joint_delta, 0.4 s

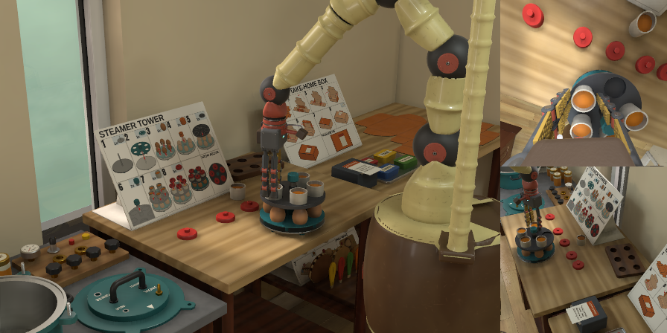R joints 9 -2 35 108 1 40 -4, 469 -64 126, 0 1 -100, -9 -100 0, 56. Torso joints 226. Base. Camera 75 1824 928, 22 -91 -36, -97 -24 0

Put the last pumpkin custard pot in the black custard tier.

R506492482492499535505505 B500500500
